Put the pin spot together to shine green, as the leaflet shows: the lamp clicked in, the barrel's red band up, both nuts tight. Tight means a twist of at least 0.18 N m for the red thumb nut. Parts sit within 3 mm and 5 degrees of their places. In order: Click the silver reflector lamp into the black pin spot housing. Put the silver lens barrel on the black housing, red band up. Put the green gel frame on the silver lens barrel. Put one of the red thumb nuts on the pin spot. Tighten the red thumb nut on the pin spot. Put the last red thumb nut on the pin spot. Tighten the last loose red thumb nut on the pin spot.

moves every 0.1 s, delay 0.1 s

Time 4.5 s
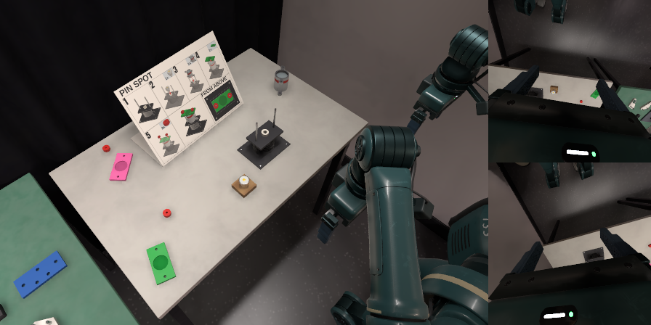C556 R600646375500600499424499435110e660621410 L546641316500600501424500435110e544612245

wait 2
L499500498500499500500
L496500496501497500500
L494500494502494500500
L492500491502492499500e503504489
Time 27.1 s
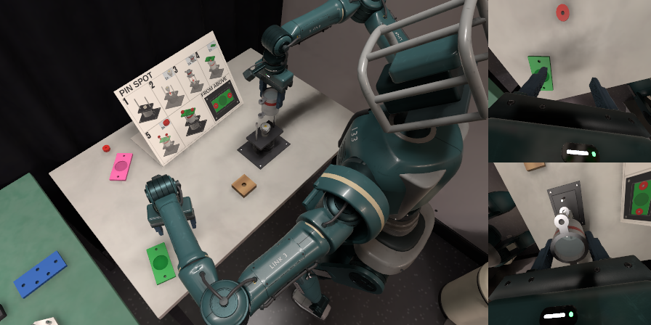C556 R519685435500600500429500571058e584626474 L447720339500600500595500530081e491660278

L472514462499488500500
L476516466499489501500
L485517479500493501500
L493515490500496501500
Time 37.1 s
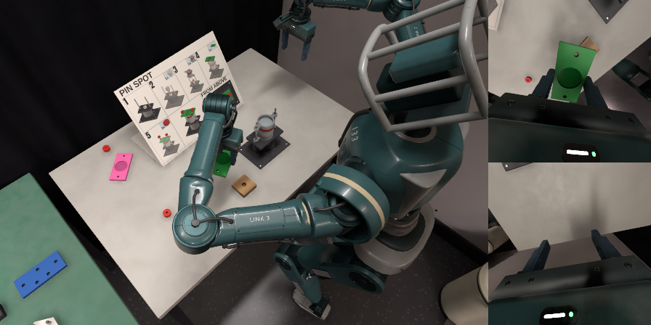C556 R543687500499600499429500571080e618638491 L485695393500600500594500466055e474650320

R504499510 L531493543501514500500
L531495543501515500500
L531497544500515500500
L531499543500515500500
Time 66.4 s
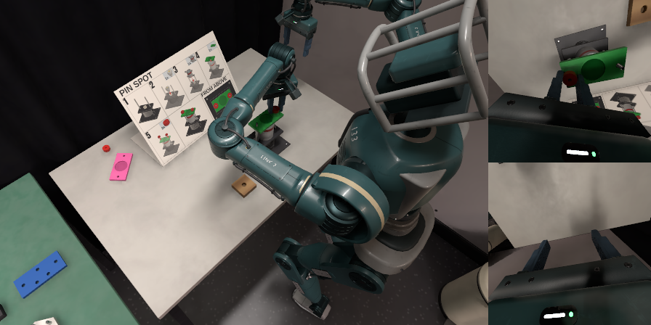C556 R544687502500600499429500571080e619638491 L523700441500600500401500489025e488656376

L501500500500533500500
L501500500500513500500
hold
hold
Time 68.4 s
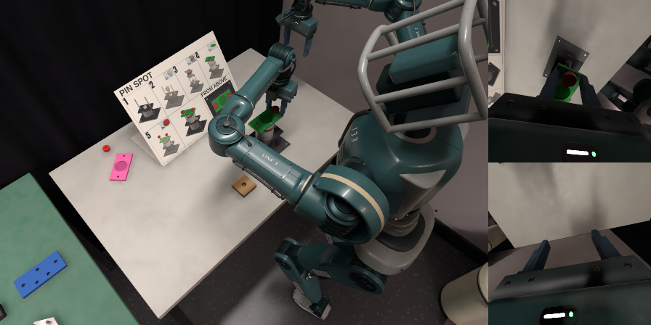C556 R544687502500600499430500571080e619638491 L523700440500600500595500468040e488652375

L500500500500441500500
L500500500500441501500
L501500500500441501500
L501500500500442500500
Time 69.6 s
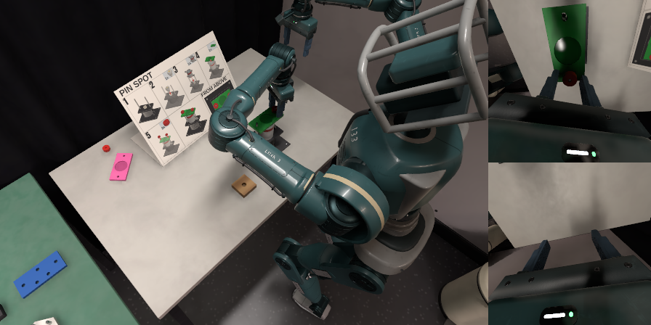C556 R544687502500600499429500571080e619638491 L523700441500600500445500584040e489646375

hold
hold
L500500500500500500460
hold
hold
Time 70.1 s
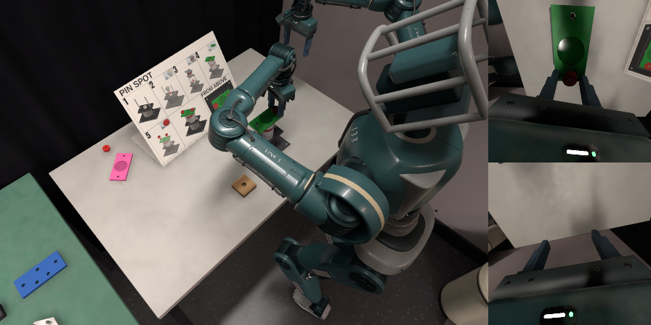C556 R544687502500600499429500571080e619638491 L523700441500600500443500582033e488646375

hold
hold
hold
L500500500500504500500
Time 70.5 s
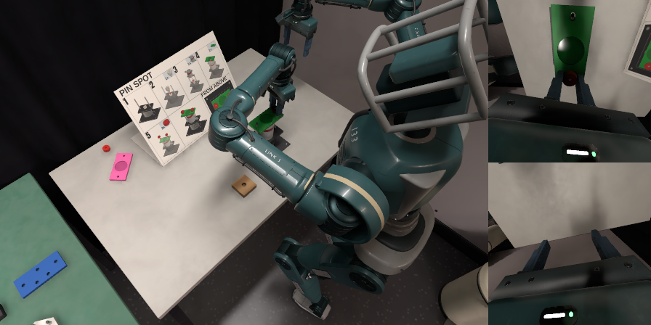C556 R544687502500600499429500571080e619638491 L523700441500600500443500582025e488646375

L500500500500524500500
L500500500500545500500
L500500500500555500500
L500500500500557500500
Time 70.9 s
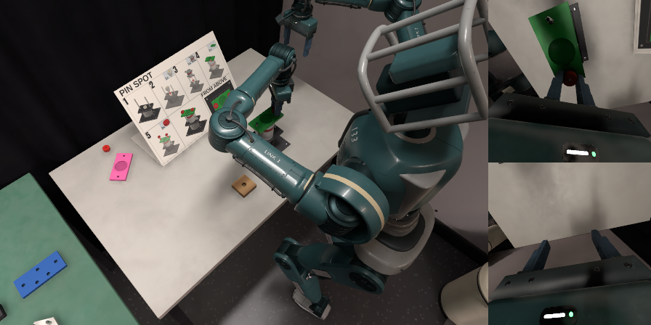C556 R544687502500600499429500571080e619638491 L523700440500600500484500599025e488647375

L500500500500557500500
L500500500500556499500
L500500500499557499500
L500500500500557500500
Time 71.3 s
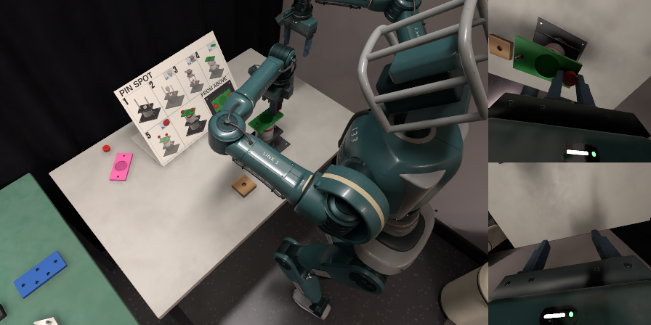C556 R544687502500600499429500571080e619638491 L523700440500600500571500570025e488650375

L500500500500557500500
L500500500500557500500
L500500501500557500500
L500500501500558500500
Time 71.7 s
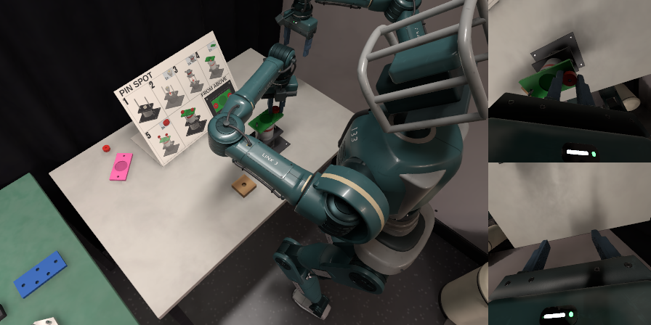C556 R544687502500600499429500571080e619638491 L523700440500600500600500493025e488652375

L500500501500557499500
L500500501500557499500
L500500501500557499500
L500500501499558499500
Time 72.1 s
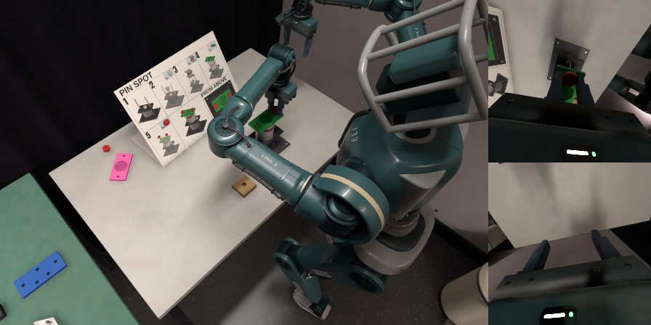C556 R544686502500600499429500571080e619638491 L523700440500600500561500421025e487653375

L500500501499557500500
L501500501500557500500
L501500501500557499500
L501500501500557499500
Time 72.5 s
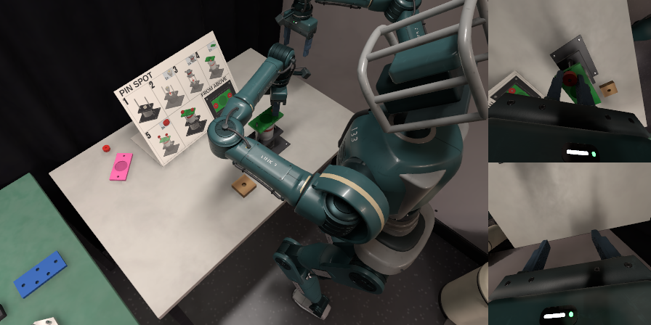C556 R544687502500600499429500571080e619638491 L523700440500600500481500402025e487655375

L501500501500557500500
L501500501500556500500
L501500501500557500500
L501500501499557500500
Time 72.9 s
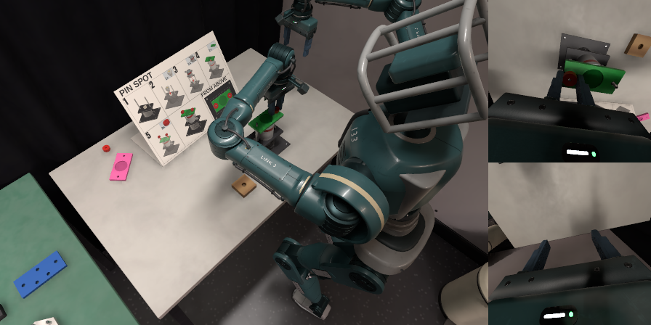C556 R544687502500600499429500571080e619638491 L523700441500600500414500449025e488656375

L501500500499557500500
L501500500500554500500
L501500500500533500500
L501500500500512500500
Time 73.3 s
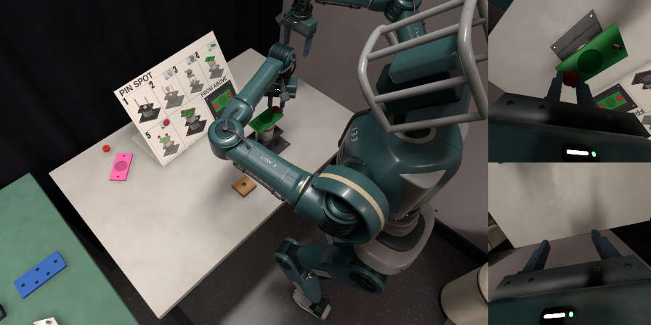C556 R544687502500600499430500571080e619638491 L523700441500600500401500517025e488656376

hold
hold
L500500500500485500515
L500500500500469500500
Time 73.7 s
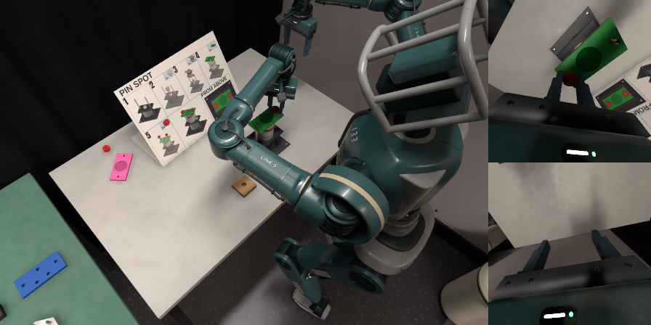C556 R544687502500600499429500571080e619638491 L523700441500600500401500511026e488656376

L500500500500455500500
L499500500500446500500
L499500500500442500500
L499500500500441500500
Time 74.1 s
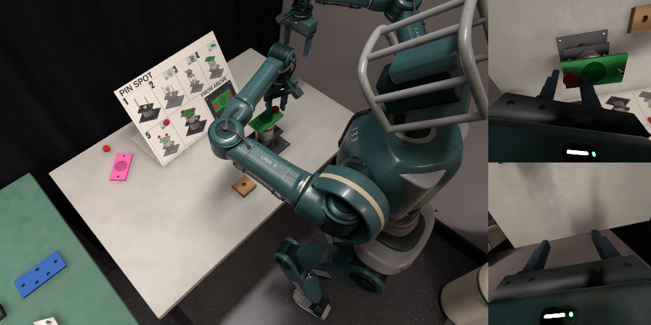C556 R544687502500600499430500571080e619638491 L523700441500600500419500441040e488656376

L500500500500441500500
L500500499500441501500
L500500499500441501500
L500500499500441500500
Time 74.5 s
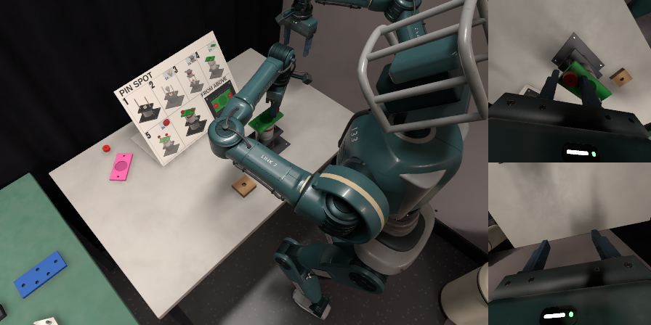C556 R544687502500600499429500571080e619638491 L523700440500600500494500400040e488655376

L500500500501441500500
L500500500501442500500e499494498
L500500500500442500500
L500500499500441500500
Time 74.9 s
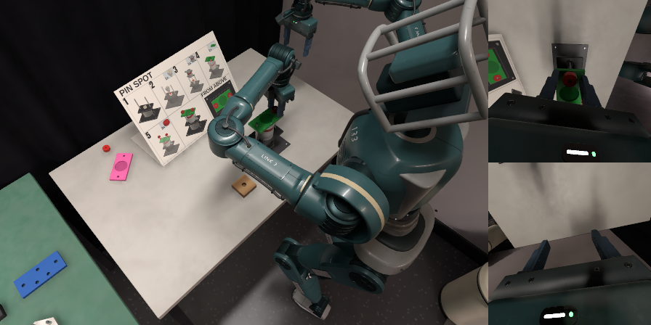C556 R544686502500600499429500571080e619638491 L523700440500600500573500431040e487653375

L501500499500441500500
L501500500500442500500
L501500500500442500500
L500500500500441501500
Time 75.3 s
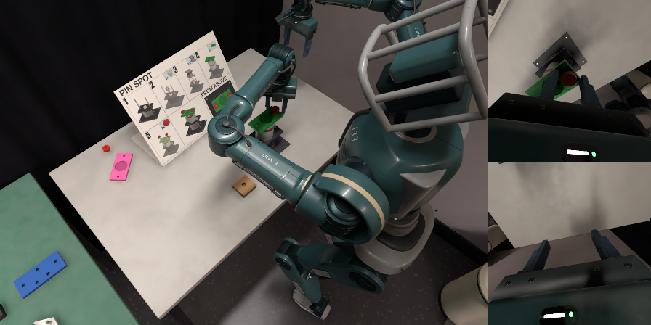C556 R544687502500600499429500571080e619638491 L523700440501600500599499512040e487651375

L500500500500441501500
L501500501500441500500
L501500501500442500500
L500500500500442500500
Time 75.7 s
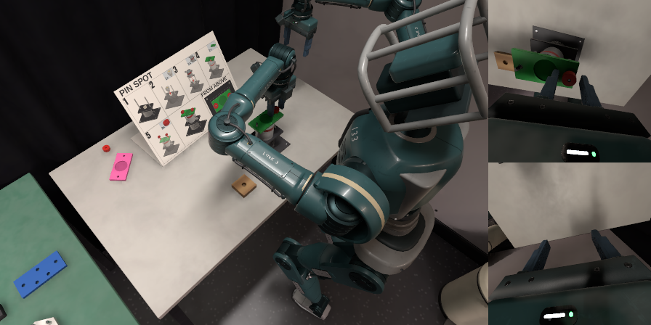C556 R544687502500600499430500571080e619638491 L524700440500600500555500584040e488650375

L500500500500441500500
L500500500500441500500
L500500501500442501500e502491500
L500500500500445501500
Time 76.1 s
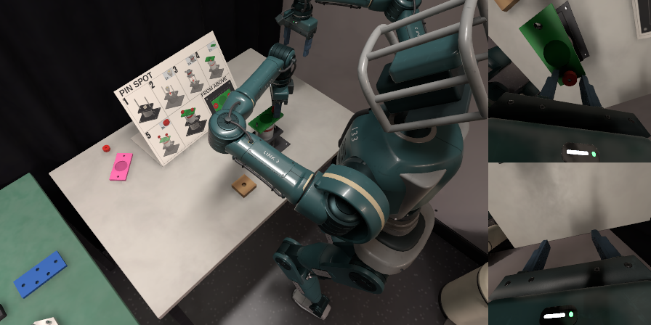C556 R544687502500600499430500571080e619638491 L523700441500600500472500596040e488647375

L500500500500465500500
hold
L499500500500498500500
hold
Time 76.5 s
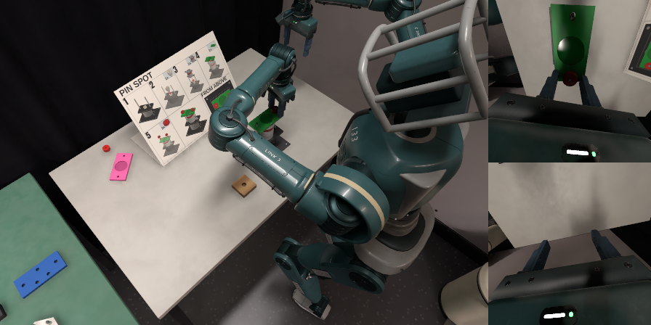C556 R544687502500600499430500571080e619638491 L523700441500600500443500582040e488646375

L500500500
L500500500500500500460
hold
hold
hold
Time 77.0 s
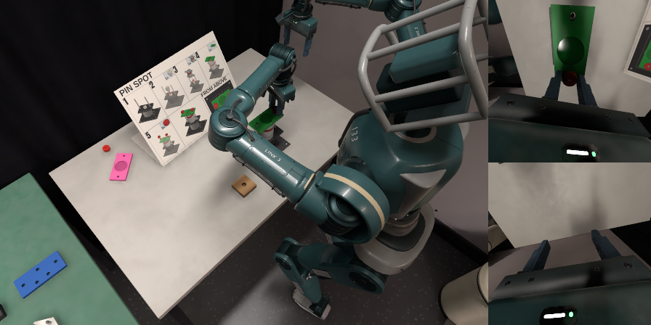C556 R544687502500600499429500571080e619638491 L523700441500600500443500582025e488646375

hold
hold
L500500500500504500500
L500500500500523500500
L501500500500543500500
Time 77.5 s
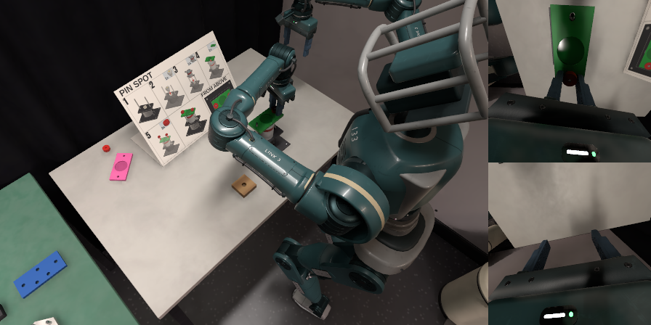C556 R544687502500600499429500571080e619638491 L523700441500600500449500586025e488646375

L501500500500552499500
L500500500499554499500
L500500500499554500500
L500500500500555500500
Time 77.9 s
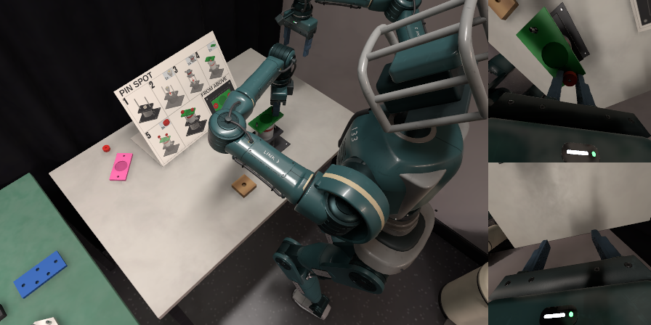C556 R544686502500600499429500571080e619638491 L523700440500600500522500598025e488649375

L500500500500554500500
L500500500500555500500
L500500500500553500500
L500500500500554500500
